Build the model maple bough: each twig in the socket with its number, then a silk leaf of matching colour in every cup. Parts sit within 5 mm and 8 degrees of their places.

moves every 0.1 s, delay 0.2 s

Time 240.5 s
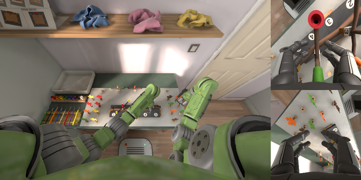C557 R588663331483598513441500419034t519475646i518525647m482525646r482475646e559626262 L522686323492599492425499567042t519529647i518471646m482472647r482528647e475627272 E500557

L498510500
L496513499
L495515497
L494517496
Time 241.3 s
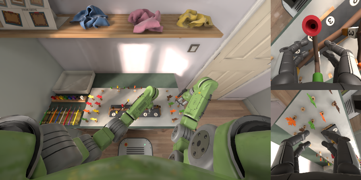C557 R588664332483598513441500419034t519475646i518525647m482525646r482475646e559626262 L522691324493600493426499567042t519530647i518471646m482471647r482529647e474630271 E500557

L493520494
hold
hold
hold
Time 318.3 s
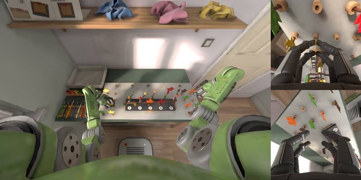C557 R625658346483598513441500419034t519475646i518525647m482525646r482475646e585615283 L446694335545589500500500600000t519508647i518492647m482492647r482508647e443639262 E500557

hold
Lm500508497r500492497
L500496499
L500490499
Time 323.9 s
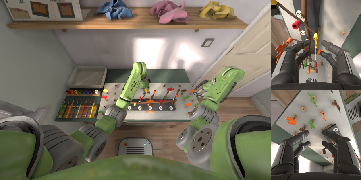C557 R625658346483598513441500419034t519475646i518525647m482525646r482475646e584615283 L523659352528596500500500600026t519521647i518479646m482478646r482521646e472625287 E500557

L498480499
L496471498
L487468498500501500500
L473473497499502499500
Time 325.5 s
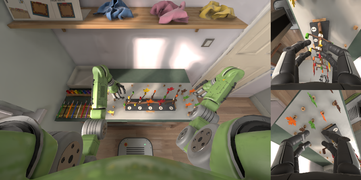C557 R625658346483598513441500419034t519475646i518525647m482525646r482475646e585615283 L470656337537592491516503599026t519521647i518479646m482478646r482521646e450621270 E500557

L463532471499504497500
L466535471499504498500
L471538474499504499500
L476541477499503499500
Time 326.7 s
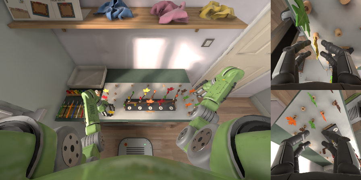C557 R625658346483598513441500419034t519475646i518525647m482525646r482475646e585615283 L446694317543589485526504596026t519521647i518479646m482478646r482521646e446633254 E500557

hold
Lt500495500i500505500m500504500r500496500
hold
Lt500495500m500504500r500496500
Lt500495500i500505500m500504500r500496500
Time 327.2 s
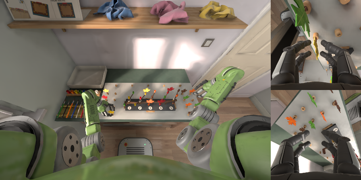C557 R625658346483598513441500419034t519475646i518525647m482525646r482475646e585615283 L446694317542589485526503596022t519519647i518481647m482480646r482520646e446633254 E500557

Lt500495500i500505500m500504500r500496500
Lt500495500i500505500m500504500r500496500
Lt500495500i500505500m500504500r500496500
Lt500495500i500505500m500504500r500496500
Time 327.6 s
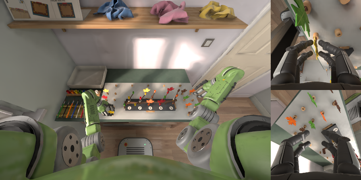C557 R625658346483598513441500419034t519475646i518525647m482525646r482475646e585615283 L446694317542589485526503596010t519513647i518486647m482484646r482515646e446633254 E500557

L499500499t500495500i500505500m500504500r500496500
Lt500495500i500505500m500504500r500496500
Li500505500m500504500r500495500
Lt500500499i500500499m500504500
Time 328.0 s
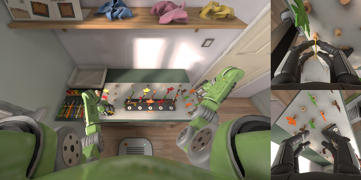C557 R625658346483598513441500419034t519475646i518525647m482525646r482475646e585615283 L446694317542589485526503596000t519507647i518491647m482489646r482511646e446633254 E500557

Lt500500499i500500499m500505500r500495500
Lt500498499i500503499m500502500r500498500
Lt500494498i500508497m500504498r500495498
Lt500491497i500513495m500509495r500491495
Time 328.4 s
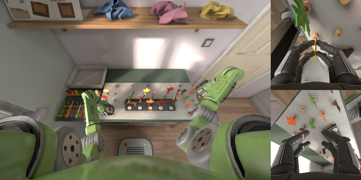C557 R625658346483598513441500419034t519475646i518525647m482525646r482475646e585615283 L446694317542589485526503596000t519507647i518491647m482492647r482507647e446633254 E500557

Lr500490495
Lr500491496
L499496499
L499490499
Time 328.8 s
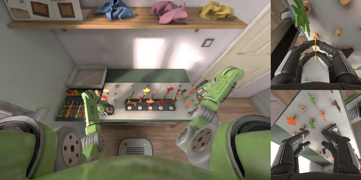C557 R625658346483598513441500419034t519475646i518525647m482525646r482475646e585615283 L446694317542589485526503596000t519505647i518493647m482493646r482506646e446633254 E500557

L499484499
L500481499
L502474501500499500500
L506466504500498501500
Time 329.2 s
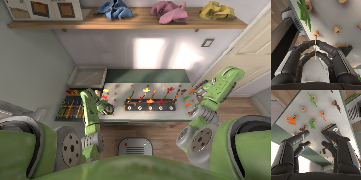C557 R625658346483598513441500419034t519475646i518525647m482525646r482475646e585615283 L446689317542589486526503596000t519505647i518493647m482493646r482506646e446632253 E500557

L512460509500497501500
Re500501501 L521458515501496501500e501480508
L529458519501495502500
L534460520501494502500
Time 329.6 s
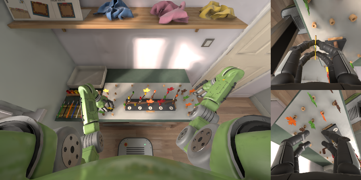C557 R625658346483598513441500419034t519475646i518525647m482525646r482475646e585615283 L450675320541590488523503597000t519505647i518493647m482493646r482506646e447627254 E500557

L539464518501493502500
L543466515501493502500
L546470509501493502500
L548473504501493501500
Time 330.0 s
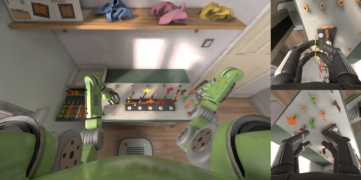C557 R625659346483598513441500419034t519475646i518525647m482525646r482475646e585616283 L465660328538592493514502599000t519505647i518493647m482493646r482506646e448623258 E500557

L550477498501494501500
L549481493502495501500
L544488489501496501500
L536496488501497500500
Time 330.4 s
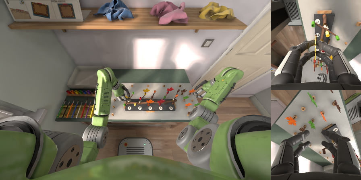C557 R625659346483598513441500419034t519475646i518525647m482525646r482475646e585616283 L485650329536593497505501600000t519505647i518493647m482493646r482506646e452623262 E500557

L525504490500498499500
L511509495500499499500
L502509498
L499505499
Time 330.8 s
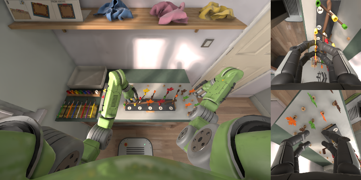C557 R625659346483598513441500419034t519475646i518525647m482525646r482475646e584616283 L499649326535594499501500600000t519505647i518493647m482493646r482506646e455627262 E500557

hold
hold
hold
L499504499
L499508500501500501500
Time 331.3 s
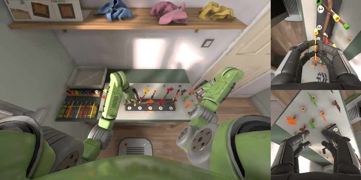C557 R625659346483598513441500419034t519475646i518525647m482525646r482475646e585616283 L499651326535594500500500600000t519505647i518493647m482493646r482506646e455629261 E500557

L500509500
Re500501501 L500508499500500502500e500499498
L501508499500500503500
L501508499500500503500
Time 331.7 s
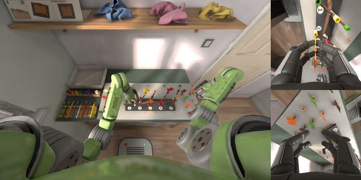C557 R625659346483598513441500419034t519475646i518525647m482525646r482475646e585616283 L500654326534594500500500600000t519505647i518493647m482493646r482506646e455631261 E500557

L501508499500500503500
L501508499500500503500
L501507499500500503500
L500505499
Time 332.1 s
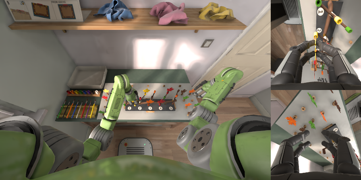C557 R625659346483598513441500419034t519475646i518525647m482525646r482475646e585617283 L500658326530595500500500600000t519505647i518493647m482493646r482506646e456631261 E500557

hold
hold
hold
L499500499t500496498i500506498m500504498r500495498
Lt500499500i500501500m500501500r500499500
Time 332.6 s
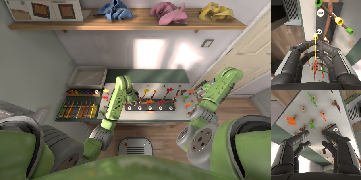C557 R625659346483598513441500419034t519475646i518525647m482525646r482475646e585617283 L501660326528596500500500600000t519505647i518493647m482493646r482506646e456631261 E500557

Lt500501500i500499500m500499500r500501500
Lt500502500i500498500m500499500r500502500
Lt500503500m500498500r500502500
Lt500503500i500497500m500497500r500503500
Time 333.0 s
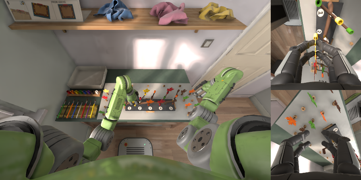C557 R625659346483598513441500419034t519475646i518525647m482525646r482475646e585617283 L501660326528596500500500600000t519506647i518491647m482492646r482507647e456631261 E500557

Lt500509500i500492500m500491500r500508500
Lt500513499i500488499m500487500r500513500
Lm500490500r500511500
hold
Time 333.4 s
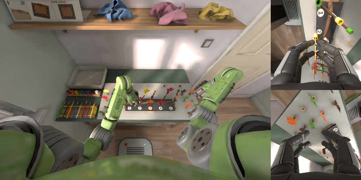C557 R625659346483598513441500419034t519475646i518525647m482525646r482475646e585617283 L501661326528596500500500600006t519511647i518488647m482488646r482510647e456631261 E500557

Lt500502500
hold
L499495499
L499488499
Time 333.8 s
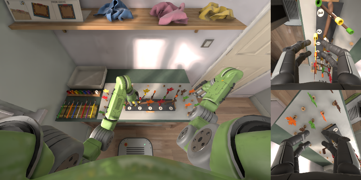C557 R625659346483598513441500419034t519475646i518525647m482525646r482475646e585617283 L501660326528596500500500600027t519521646i518478646m482479646r482521647e456631261 E500557

L498479499
L495470500
L486468502500500499500
L472473505
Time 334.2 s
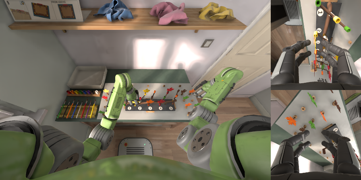C557 R625659346483598513441500419034t519475646i518525647m482525646r482475646e585617283 L500655326528596500500500600027t519522646i518478646m482479646r482521647e457629262 E500557

L459483507500500498500
L448495508500500497500
L444505506500500497500
L443512503500500497500
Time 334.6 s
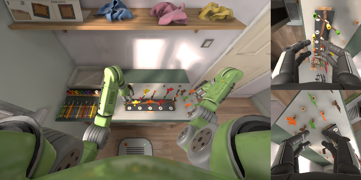C557 R625659346483598513441500419034t519475646i518525647m482525646r482475646e584617283 L488645329530595500500500600027t519522646i518478646m482479646r482521647e454620262 E500557

L444517499500500497500
L446521495500500497500
L447524492500500498500
L449526489500500498500
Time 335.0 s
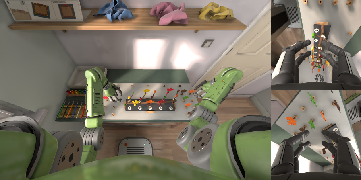C557 R625659346483598513441500419034t519475646i518525647m482525646r482475646e585617283 L465650330536593500500500600027t519522646i518478646m482479646r482521647e449619259 E500557

L451529486500500497500
L453532484500500497500
L456534483501500498500
L459537481500500498500
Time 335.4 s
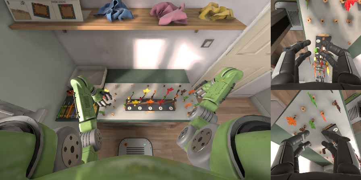C557 R625659346483598513441500419034t519475646i518525647m482525646r482475646e585617283 L445662326540592500500500600027t519522646i518478646m482479646r482521647e446621256 E500557

L463541482500500498500
L469544484
L479543488500500499500
L489539493
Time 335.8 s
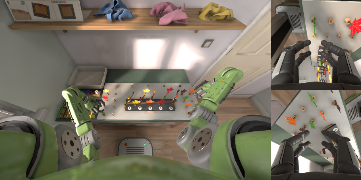C557 R625659346483598513441500419034t519475646i518525647m482525646r482475646e585617283 L429678319544590500500500600027t519522646i518478646m482479646r482521647e443625254 E500557

L496532497
L499523498
L500513499
L500505499
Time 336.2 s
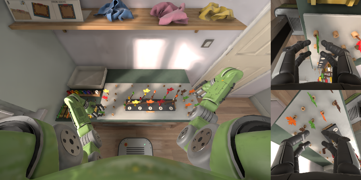C557 R625659346483598513441500419034t519475646i518525647m482525646r482475646e585617283 L425693316545589499500500600027t519522646i518478646m482479646r482521647e442631255 E500557

hold
hold
hold
Lt500495500i500504500m500504500r500495500
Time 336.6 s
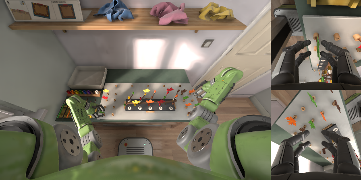C557 R625659346483598513441500419034t519475646i518525647m482525646r482475646e585617283 L425695316545590500500500600027t519522646i518478646m482479646r482521647e442632255 E500557

hold
Li500504500m500504500r500495500
Lt500495500i500504500m500504500r500495500
Li500504500m500504500r500495500
Lt500496500i500504500m500504500r500495500
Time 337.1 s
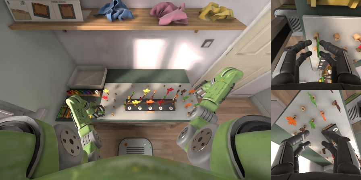C557 R625659346483598513441500419034t519475646i518525647m482525646r482475646e585617283 L425695316544590500500500600019t519517646i518481646m482482646r482517647e442632254 E500557

Lt500495500i500504500m500505500r500495500
Li500504500m500505500r500495500
Lt500496500i500504500m500505500r500495500
Lt500495500i500504500m500505500r500495500
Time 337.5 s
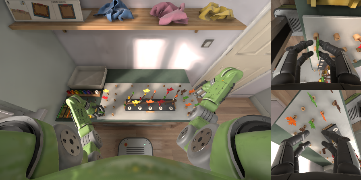C557 R625659346483598513441500419034t519475646i518525647m482525646r482475646e585617283 L425695316544590500500500600010t519512646i518486646m482486646r482512647e442632254 E500557

Li500504500m500505500r500495500
Lt500496500i500504500m500505500
Li500505500m500500499r500499500
L499500499t500498499i500504499m500505498r500494498
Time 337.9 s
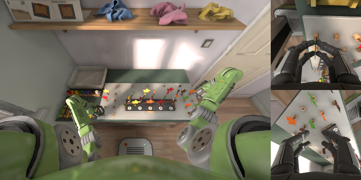C557 R625659346483598513441500419034t519475646i518525647m482525646r482475646e585617283 L425695316544590500500500600000t519506647i518490646m482491647r482507647e442632254 E500557

L499497499t500494497i500508496m500510496r500489495
L499491499t500493496i500509495m500511495r500488494
L500484499
L500481499
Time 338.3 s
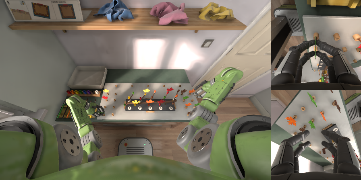C557 R625659346483598513441500419034t519475646i518525647m482525646r482475646e585617283 L425695316544590500500500600000t519506647i518492647m482492647r482506647e442632254 E500557

L508479504r500490495
L520478511500500500500
L532477518500500501500
L540477522500500501500
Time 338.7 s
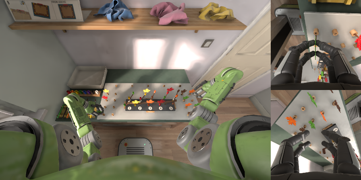C557 R625659346483598513441500419034t519475646i518525647m482525646r482475646e585617283 L426688317544590500500500600000t519505646i518492646m482492646r482505647e443630254 E500557

L545476525500500501500
L546475526500500501500
L545475526500500501500
L545476525500500501500
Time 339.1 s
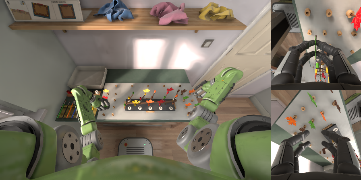C557 R625659346483598513441500419034t519475646i518525647m482525646r482475646e585617283 L441678326542591500500500600000t519505646i518492646m482493646r482505647e445629255 E500557

L545477525500500501500
L545477526501500502500
L545477526
L546477526500500501500
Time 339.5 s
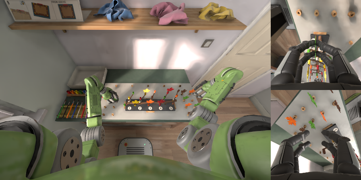C557 R625659346483598513441500419034t519475646i518525647m482525646r482475646e585617283 L460668336539592499500501600000t519505646i518492646m482493646r482505647e447628263 E500557

L545478526500499501500
L544479525500499501500
L540482522501500501500
L534485519
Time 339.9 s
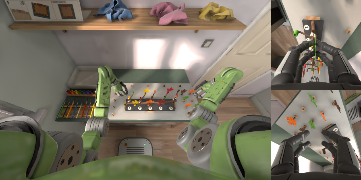C557 R625659346483598513441500419034t519475646i518525647m482525646r482475646e585617283 L479659347537593499500501600000t519505646i518492646m482493646r482505647e452624275 E500557

L523492514501500500500
L512501507
L504505502
hold
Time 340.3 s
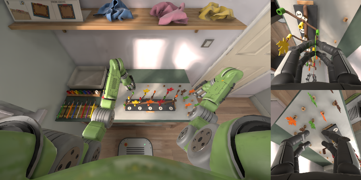C557 R625659346483598513441500419034t519475646i518525647m482525646r482475646e584617283 L494654356535594499500501600000t519505646i518492646m482493646r482505647e457620284 E500557

hold
L498500499500500500500
L499500499
hold
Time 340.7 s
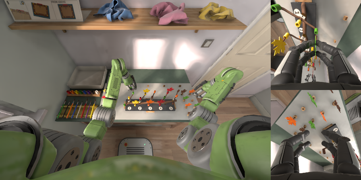C557 R625659346483598513441500419034t519475646i518525647m482525646r482475646e585617283 L495655357535594499500500600000t519505646i518492646m482493646r482505647e458621285 E500557

L499500499
L499503499499500500500
L499505500
L499506500499500500500
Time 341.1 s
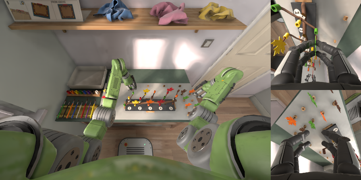C557 R625659346483598513441500419034t519475646i518525647m482525646r482475646e585617283 L495655357535594499500501600000t519505646i518492646m482493646r482505647e458621285 E500557

L499506500
L499507500500500499500
L498507499500500498500
L497507499500500497500
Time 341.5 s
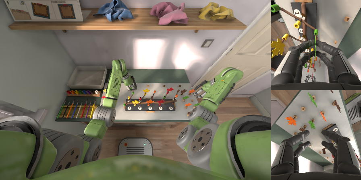C557 R625659346483598513441500419034t519475646i518525647m482525646r482475646e585617283 L496658357535594498500502600000t519505646i518492646m482493646r482505647e458621286 E500557

L496508499500500497500
L497507499501500497500
L497507499501500497500
L497506498500500497500
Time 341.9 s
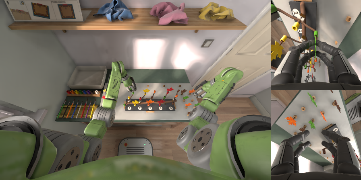C557 R625659346483598513441500419034t519475646i518525647m482525646r482475646e585617283 L495661357538592497500503600000t519505646i518492646m482493646r482505647e457623285 E500557

L498504499
hold
L499500499
hold
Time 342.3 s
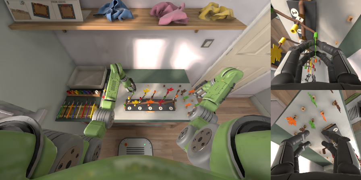C557 R625659346483598513441500419034t519475646i518525647m482525646r482475646e585617283 L494664357541591498501502600000t519505646i518492646m482493646r482505647e456625284 E500557

hold
Lt500498499i500504498m500505498r500495498
Lt500499500i500501500m500501500r500499500
Lt500501500i500499500m500499500r500501500
Lt500502500i500498500m500498500r500502500
Lt500502500i500498500m500498500
Lt500503500i500497500m500497500r500503500
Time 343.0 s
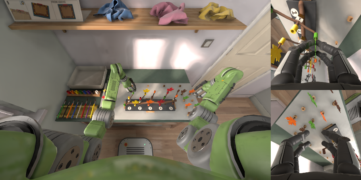C557 R625659346483598513441500419034t519475646i518525647m482525646r482475646e585617283 L494664357541591498501502600000t519506646i518491646m482491647r482506647e456625284 E500557

Lt500509500i500492500m500492500r500510500
Lt500513500i500488500m500488500r500514500
Li500491500m500491500
Lt500507500m500494500
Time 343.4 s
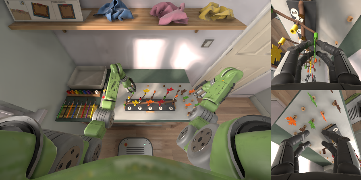C557 R625659346483598513441500419034t519475646i518525647m482525646r482475646e585617283 L494664357541591498501502600006t519510646i518487646m482488647r482510647e456625284 E500557

hold
hold
L499495499
L499489499
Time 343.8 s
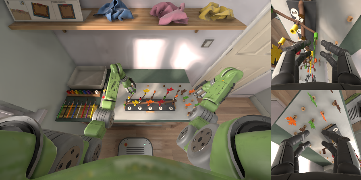C557 R625659346483598513441500419034t519475646i518525647m482525646r482475646e585617283 L494664357541591498501502600026t519521646i518479646m482479647r482521647e456625284 E500557

L498481499
L496475498
L486476498
L472486497
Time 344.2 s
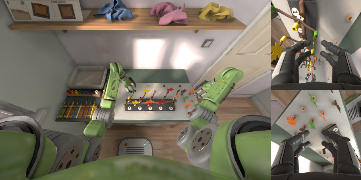C557 R625659346483598513441500419034t519475646i518525647m482525646r482475646e585617283 L494660357541591498501502600027t519522646i518478646m482478647r482522647e456624285 E500557

L458498497500500499500
L450508496
L446515496
L447520496500500500500
